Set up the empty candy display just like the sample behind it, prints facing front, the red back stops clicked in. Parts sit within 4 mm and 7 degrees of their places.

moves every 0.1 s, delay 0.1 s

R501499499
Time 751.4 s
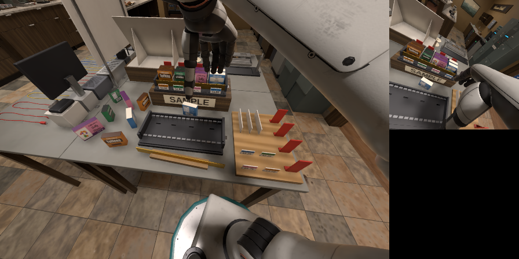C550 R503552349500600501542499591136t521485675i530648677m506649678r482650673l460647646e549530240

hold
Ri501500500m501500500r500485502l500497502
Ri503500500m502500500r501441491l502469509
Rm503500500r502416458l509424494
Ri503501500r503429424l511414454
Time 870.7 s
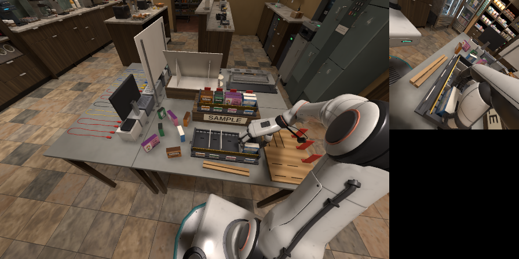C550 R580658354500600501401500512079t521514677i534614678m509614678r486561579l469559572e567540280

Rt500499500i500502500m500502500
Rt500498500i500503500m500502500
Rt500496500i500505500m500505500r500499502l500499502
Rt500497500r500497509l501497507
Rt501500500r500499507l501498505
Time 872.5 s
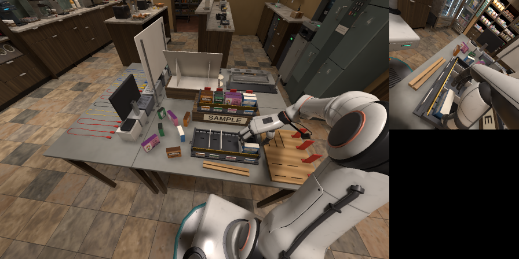C550 R579651354500600500401500512087t521512677i534620678m509620678r486557594l469555585e565538278

R487479508t500512500i500488500m500488500
R474482517500501500500t500512500i500488500m500488500
R464489524500502499500t500510500i500488500m500488500
R457495528500502500500t500509500i500495500m500495500
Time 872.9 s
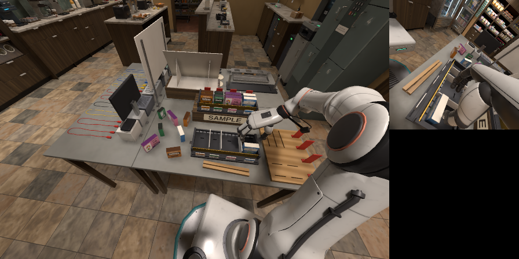C550 R572643359500600501401500513062t522524677i534608678m509607678r486557594l469555585e561537277

R455500529500502500500t500508500i500495500m500495500
R455502529501502500500t500502500i500496500m500497500
R455503530501502501500t500503500
R455503530501502501500t500504499m500498499r500500499l501500499
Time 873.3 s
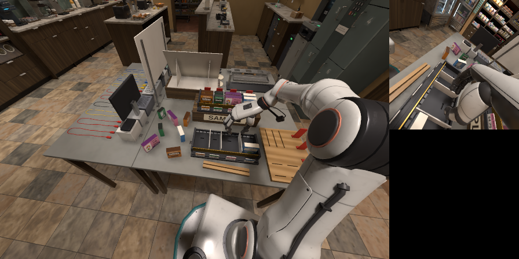C550 R553644373502600499401502516047t522532677i534600678m509601678r486557594l469555585e557539284

R456503529502502501500t500501500m500499500r499500500l501500500
R455503529502502501500t500504500i500498500m500498500l501500499
R455503529502503501500t500499501i500501500m500500501r500500501l500500501
R455503530t500499500i500501500
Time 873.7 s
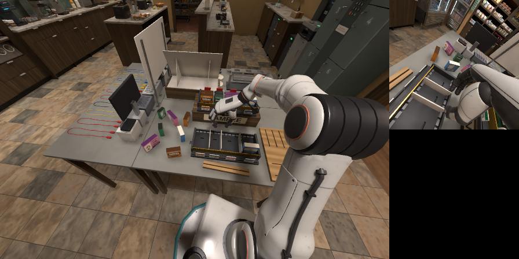C550 R533645386501600498402502519042t522535676i534598678m509599678r486557593l470556584e551543292

R455503530502502501500i500501500
R455504530502502501500
R456503529502502501500
R456503530502502501500
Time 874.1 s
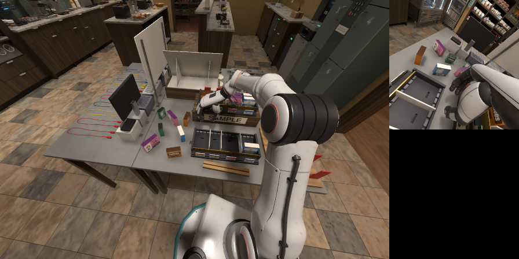C550 R513647399501600499402501522045t521533676i534599678m509599678r486557594l470556585e545550302

R456504529502503501500
R457505529
R460506527502502501500
R466508523502502501500
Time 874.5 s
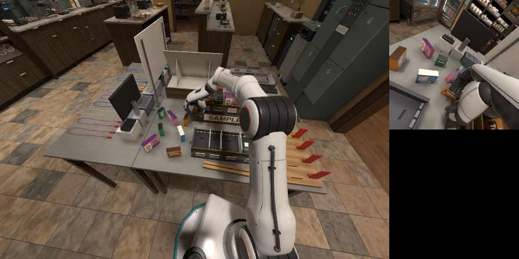C550 R494649412501600498403501525045t521533676i534599678m509599678r486557594l470556585e537561312

R476509516
R485509510
R494505505
hold
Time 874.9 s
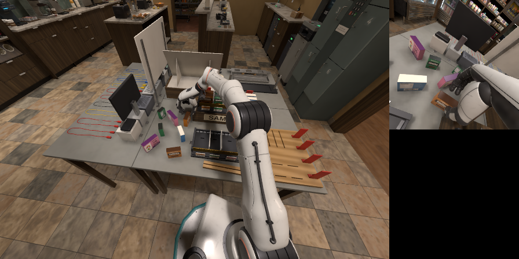C550 R485653419501600499403501526045t521533676i534599678m509599678r486557594l470556585e534567316

hold
R501499499
hold
hold
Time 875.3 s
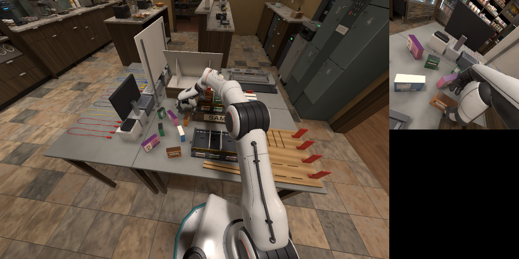C550 R485653419500600500403500526045t521533676i534599678m509599678r486557594l470556585e534567316

R500504497501502500500
R500509496501503500500
R500514497
R500515498
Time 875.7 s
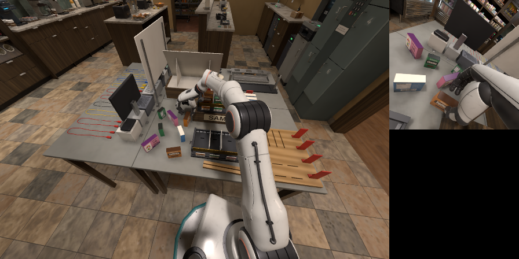C550 R484656419500600501404500529045t522533676i534599678m509599678r486557594l470556585e534566315

R500514498
R500509499
R501504499
hold
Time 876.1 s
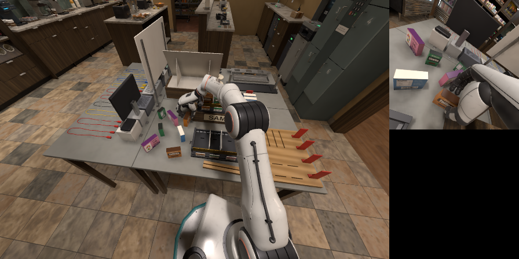C550 R484662418500600501404500529045t521533676i534599678m509599678r486557594l470556585e534567316

hold
hold
Rt500503500i500497500m500497500
Rt500505500i500495500m500495500
Ri500495500m500494500
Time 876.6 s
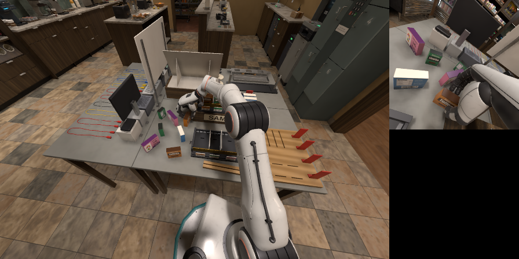C550 R485662418500600501404500529040t522536676i534597678m509597678r486557594l470556585e534567316

Rt500504500i500495500m500494500
Rt500503500i500495500m500494500
Rt500503500i500495500m500494500
Rt500504500i500495500m500494500
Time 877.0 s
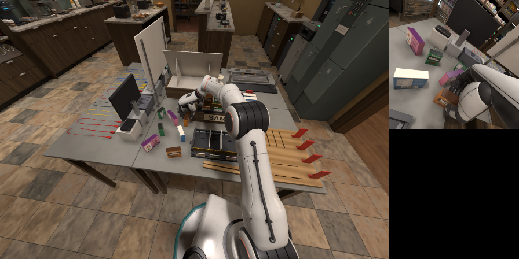C550 R484662418500600501404500529029t522540676i534590678m509589678r486557594l470556585e534567316

Rt500504500i500495500m500494500
Rt499499500i500495500m500500499
Rt500502500i500499500m500498499
Rt500510498i499497499m500495498r500500498l500500498
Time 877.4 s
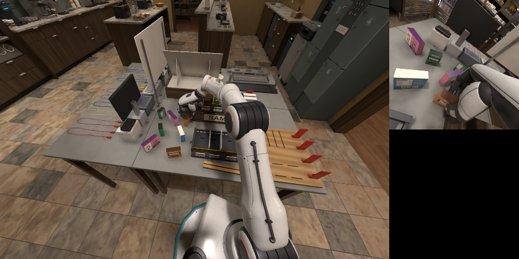C550 R484661418500600501404500529026t522539677i534586678m509587678r486557594l470556585e534567316

Rt501518495i499494497m500491497r500500496l501500496
Rt502522494i498491497m500489496r500500496
Rt502520494r500500496l501501496
Rt501520494i498490497m499488495r500500496l501501496
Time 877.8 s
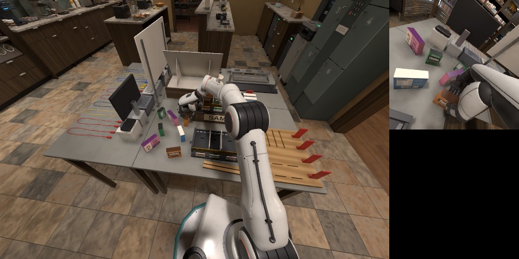C550 R485662418500600501404500529022t522543676i533587678m509586678r486557590l470556581e534567316

Ri499490497r500500496
Rr500501496l501501497
R500497499r500501496l500501497
R500490499
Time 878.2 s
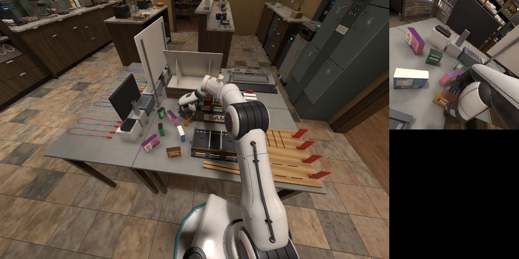C550 R484662418500600501404500529022t522543676i534587678m509586678r487557585l470557576e534567316

R500480499r499501496l500501497
R501467498
R501457498
R501446498r500502498l500501498
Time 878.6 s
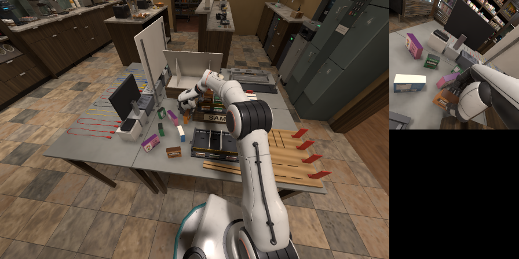C550 R485649418500600501404500529022t522543676i534587678m509586678r486558581l470558574e534563313

R501440496500502500500
R506442489500510500500
R511449480499517500500r499502499
R516465473499523500500
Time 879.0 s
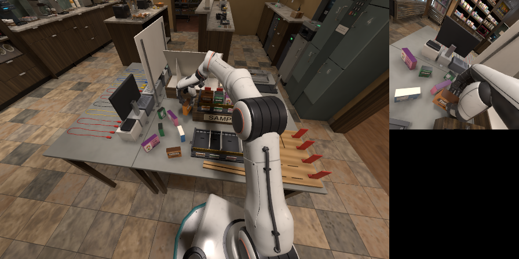C550 R487625414500600501409499542022t522543676i534586678m509586678r486560579l469559572e536552302

R518482469500527500500
R518494467500528499500
R518500467500528499500
R519504467500529499500
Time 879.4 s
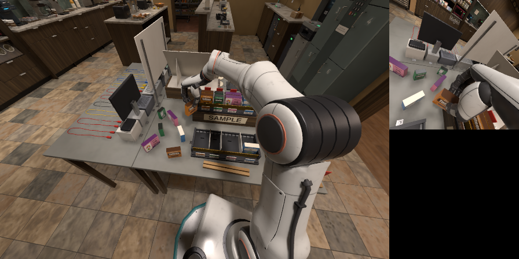C550 R495621401499600501434499575022t522543676i534586678m509586678r485561579l469559572e539537279

R519506469500527499500
R516506472500523498500
R514506474499522498500
R514508475499522498500
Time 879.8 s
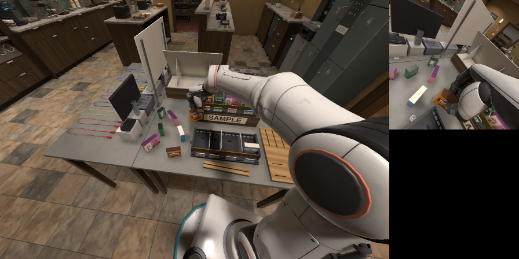C550 R502624389499600501467499594022t522543676i534586678m509586678r485561579l469559572e541531262

R514512476499521498500
R514515476499521498500
R514518477500520499500
R513524480500518499500
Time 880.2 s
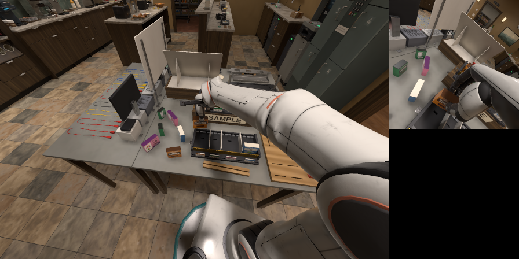C550 R508630379499600501499499600022t522543676i534586678m509586678r485561579l469559572e543530253

R510530484499514498500
R506528491499508498500
R503521495
R501509498500501499500
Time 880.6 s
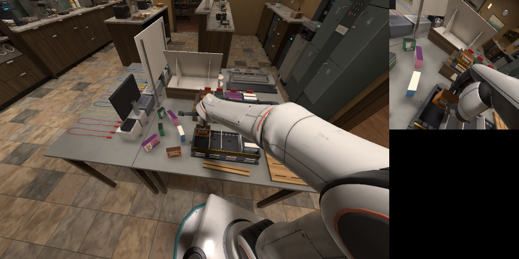C550 R510642374500600501513499599022t522543676i534586678m509586678r485561579l469559572e542530254

hold
hold
hold
hold
R501505500499499500500
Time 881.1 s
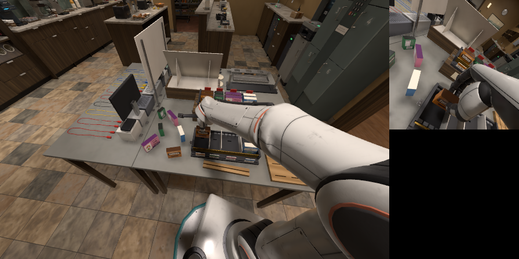C550 R510642374500600501513499599022t522543676i534586678m509586678r485561579l469559572e542530255

R500511501
R500518501499500501500
R501523499
R502524499
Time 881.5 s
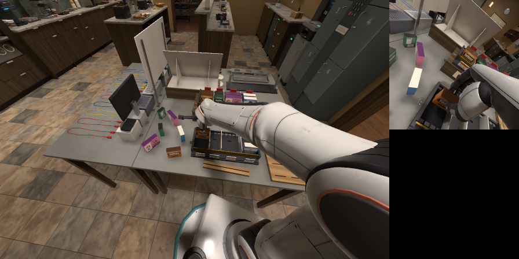C550 R510648375500600499513501599022t522543676i534586678m509586678r485561579l469559572e540531259

R501521499
R501515498
R501510498
R501504499
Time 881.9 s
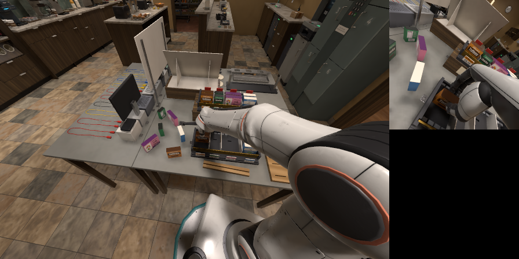C550 R510657375500600499513501599022t522543676i534586678m509586678r485561579l469559572e539532263

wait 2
R500500499
hold
Rt501510497i499495498m500495498
Rt501500500i500499500m500499500
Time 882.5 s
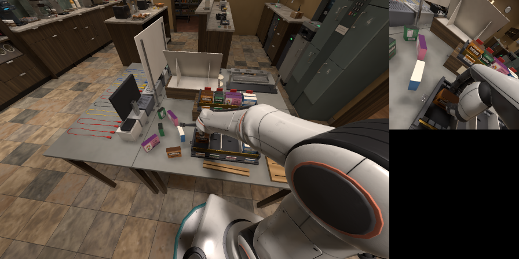C550 R510658375500600499513501599024t522541676i534587678m509587678r485561579l469559572e539532264

Rt500499500i500501500m500501500
Rt500499500i500502500m500502500
Rt500499500i500503500m500502500
Rt500498500i500503500m500503500
Rt500496500i500506500m500507500r500498505l501498505
Ri500504500m500505500l500498505
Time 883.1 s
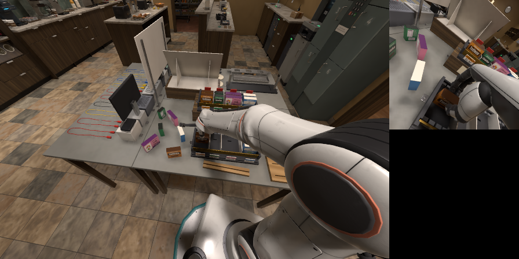C550 R510658375500600499513501599031t522539677i534591678m509591678r486560580l469559573e539532264

Rt500499500i500503500r500498510l501497508
Rt499502500r500498507l500499505
R501496500r500500505l500500504
R501491500r500500503l501500502
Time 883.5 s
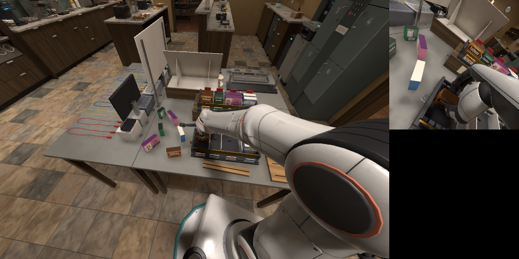C550 R510658375500600499513501599035t521538677i534594678m509594678r486558590l469556581e539532264

R501485499r500500503l501500502
R501483499l501500502
R500486500r500499502l500500502
R500493500
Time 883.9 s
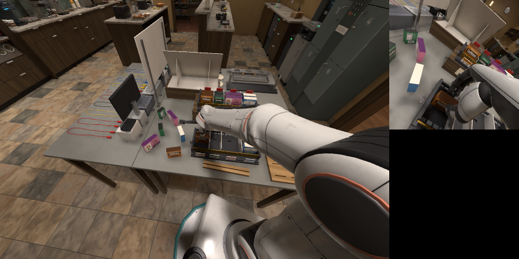C550 R510652375500600500513500599034t521539677i534594678m509594678r486557593l469556583e540531260

Rl501499501
Rl501499501
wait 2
R501492499t500497500i500502500m500502499
R501485499t500495500i500505500m500505499
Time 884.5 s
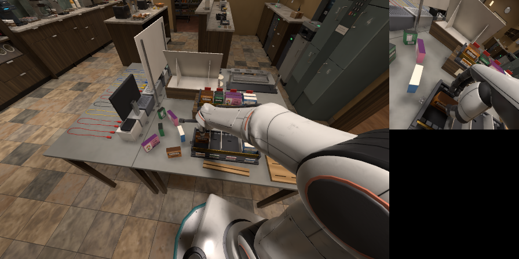C550 R510651375500600499513501599034t521539677i534594678m509594678r486557594l470555585e540531259

R500481500t500495500
R500483499
R500489500
hold
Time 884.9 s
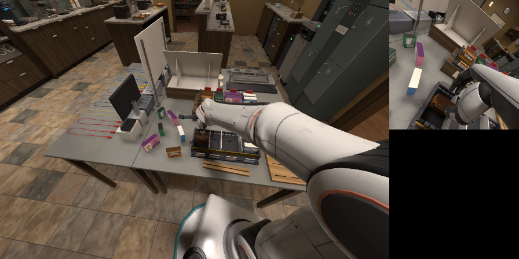C550 R510644375500600499513501599044t521534677i534599678m509599677r486557594l470555585e541530256

R501499499
hold
R501499499
B498506500
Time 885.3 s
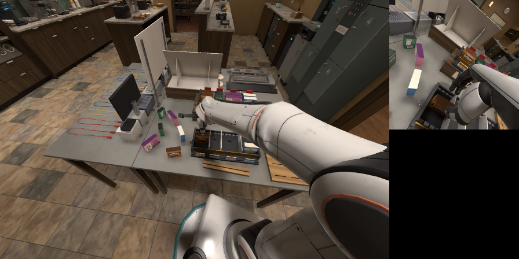C550 R510644375500600499513501599044t521534677i534599678m509599677r486557594l470555585e541530256

B495518500
B491531500
B488542500
B486550500
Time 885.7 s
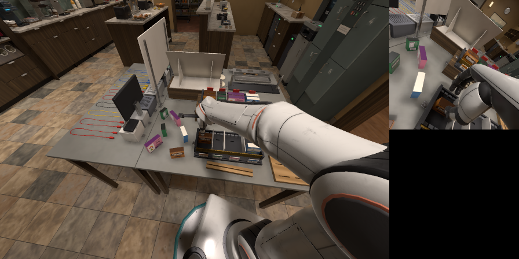C550 R510644375499600499513501599044t521534677i534599678m509599677r486557594l470555585e538530257

B484556500
B483559500
B482559499
B483558499
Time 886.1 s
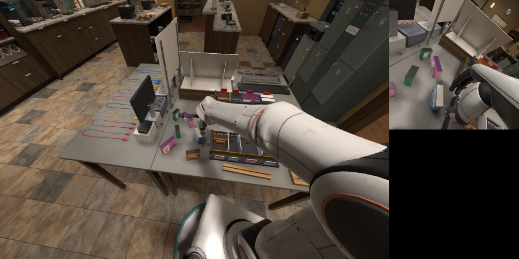C550 R510644375500600499513501599044t521534677i534599678m509599677r486557594l470555585e538530257

B485553500
B487545500
B490535500
B493523500
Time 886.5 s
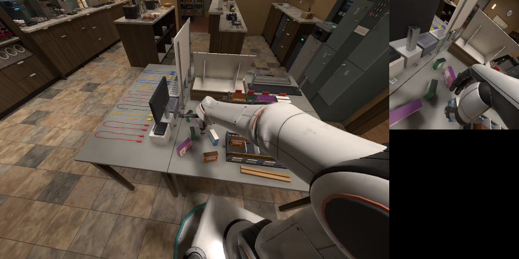C550 R510644375500600499513501599044t521534677i534599678m509599677r486557594l470555585e541530256

B497511500
hold
hold
hold
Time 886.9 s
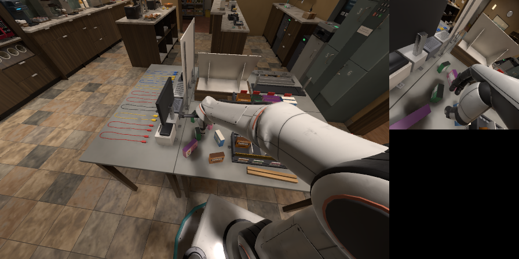C550 R510644375500600499513501599044t521534677i534599678m509599677r486557594l470555585e542530256

hold
R502500507500505500500
R505501517500511500500
R508504530500518500500
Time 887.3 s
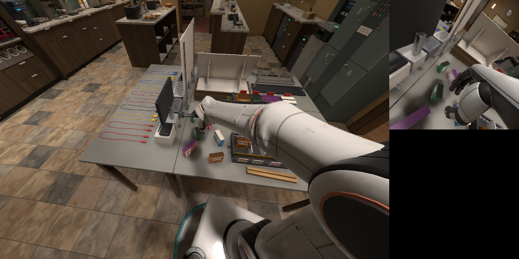C550 R511644377500600499518501598044t521533677i534599678m509599677r486557594l470555585e540531260

R510506540500524499500
R511507549501529499500
R512508553501532499500
R512510549501530498500
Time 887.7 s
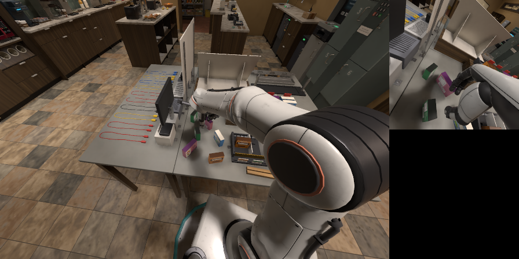C550 R515647395499600499553502585044t521533677i534599678m509599677r486557594l470555585e532538281

R510511542501526498500
R507511529502518498500
R505511518502511499500
R503507508501505499500
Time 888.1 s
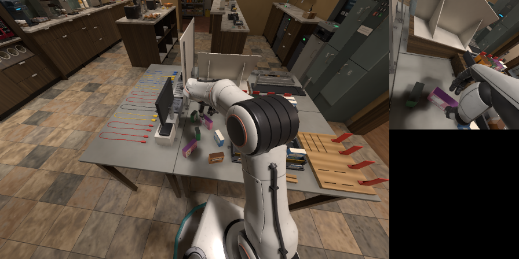C550 R519652411500600499578501562044t521533677i534599678m509599677r486557594l470555585e527549297

R501502502
R500499499501500500500
hold
hold
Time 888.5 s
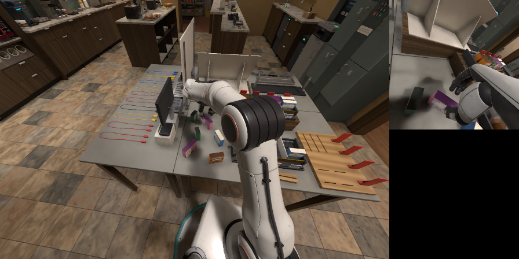C550 R519653413500600500580500560044t521533677i534599678m509599677r486557594l470555585e527550298

R500503498
R500508497501501500500
R500513497
R501515498
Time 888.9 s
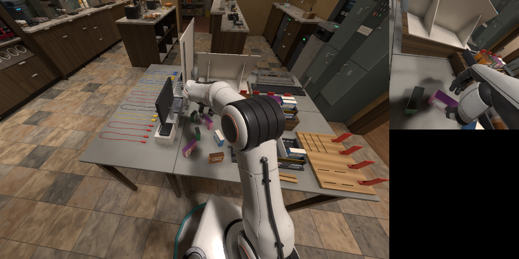C550 R519656412500600500580500559044t521533677i534599678m509599677r486557594l470555585e526551299

R501513498
R501509499
R500504499
hold
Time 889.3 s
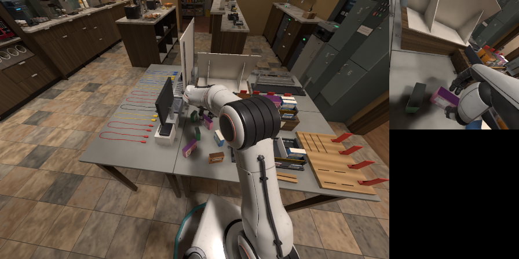C550 R519661412500600500580500559044t521533677i534599678m509599677r486557594l470555585e526552300

hold
hold
Rt500506500i500495500m500496500
hold
Rt500506500i500495500m500496500
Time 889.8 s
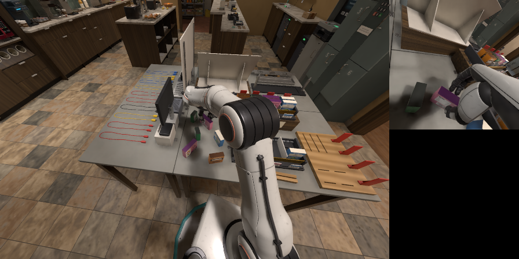C550 R519661412500600501580500559037t521538677i534596678m509596678r486557594l470555585e526552300

Rt500505500i500495500m500496500
Rt500504500i500495500m500496500
Rt500504500i500495500m500496500
Rt500504500i500495500m500496500
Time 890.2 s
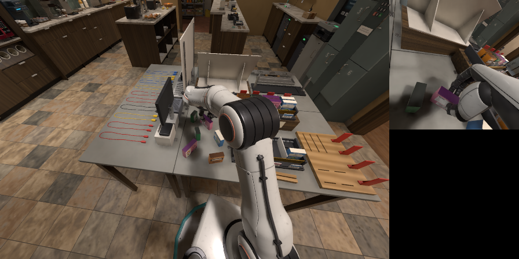C550 R519661412500600501580500559026t521543677i534590678m509591677r486557594l470555585e526552300

Rt500499500i500499500m500496501
Rm500496501
Rt501507498i499495499m500498499r500500499l500500499
Rt501517496i499492498m499496497r500500496l500501497
Rt502523494i498489497m499493496l501501496
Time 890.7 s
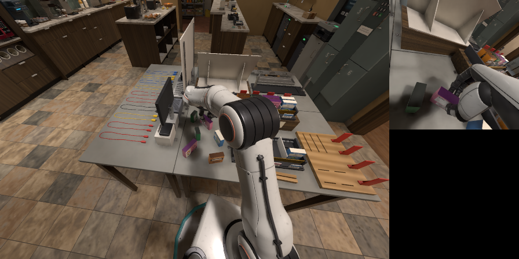C550 R519661412500600501580500559025t521543677i534588678m509589678r486557593l470555584e526552300

Rr500500496l501501496
Ri498488496m500491496r500500496l501501496
Rr500501496
Rr500501496l500501497
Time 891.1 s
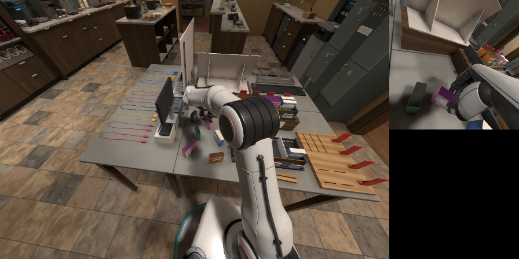C550 R519661412500600501580500559022t521545676i534588678m509589678r486557588l470557579e526552300

Rr500501496l500501497
R501495499
R501486499i498489497r500501496l500501497
R502474498
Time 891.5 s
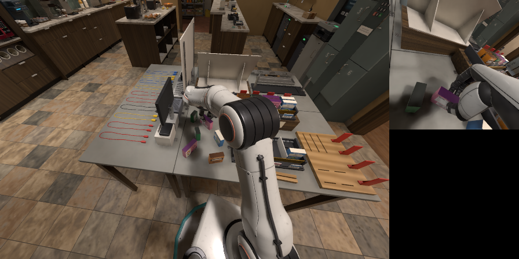C550 R519660412500600500580500559022t521545677i534588678m509589677r486558583l470558575e526551300

R504461496500502500500
R510452492500507500500r499502498l500501498
R520449486500514500500
R531455479500522500500
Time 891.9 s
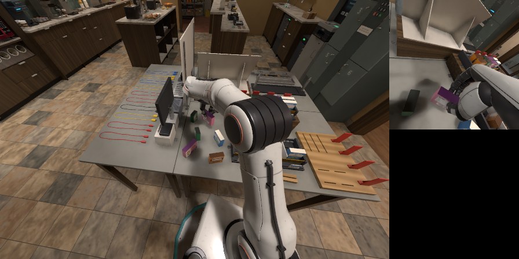C550 R522643410500600501585499553022t521545677i534588678m509589677r486559580l469559573e529546293

R542467472499530500500r500502499
R549481467499534500500
R553492465499537500500
R553498464498538499500
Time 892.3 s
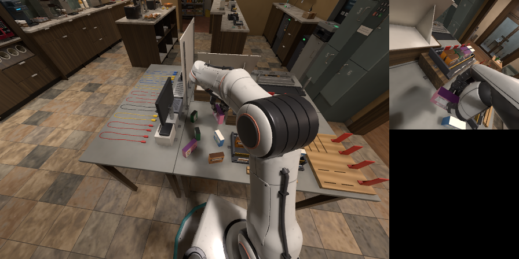C550 R541631398499600503599501511022t521545677i534588678m509589677r486561579l469560572e534543290

R553500464498538499500
R555501464498538499500
R554501464498538500500
R554501464498538500500
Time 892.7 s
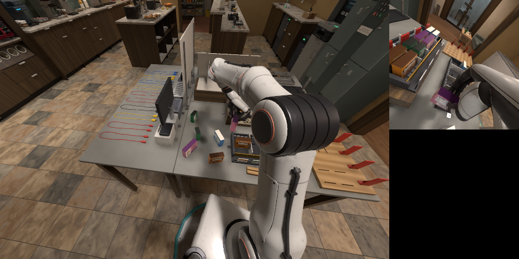C550 R564632383499600503590502455022t521545677i534588678m509589677r486561579l469560572e542543292

R554501464498538499500
R554502464498538499500
R554502464498538500500
R554502463498538500500
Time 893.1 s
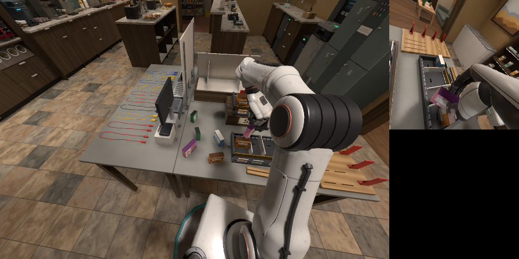C550 R586632368500600502551502414022t521545677i534588678m509589677r486561579l469560572e553544293

R553504464498537500500
R549508467498534500500
R541514472499529500500
R530516479499521499500
